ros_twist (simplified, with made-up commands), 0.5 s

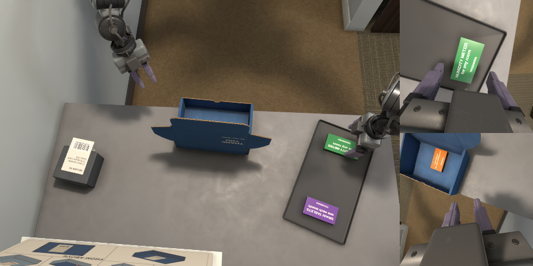R 631 -123 1011, 14 40 -91, 77 -62 -15, 30. L 494 520 888, 2 -15 -99, -98 -19 1, 84. Base. Camera 983 296 1903, -28 -20 -94, -45 89 -6

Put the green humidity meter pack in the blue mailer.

right_twist: {linear: {x: 0.000, y: 0.000, z: 0.000}, angular: {x: 0.00, y: 0.00, z: 0.00}}
right_gripper: {position: 0.030}
left_twist: {linear: {x: -0.005, y: 0.035, z: -0.006}, angular: {x: 0.01, y: -0.01, z: -0.15}}
left_gripper: {position: 0.084}
cmd_vel: {linear: {x: 0.000, y: 0.000}, angular: {z: 0.000}}
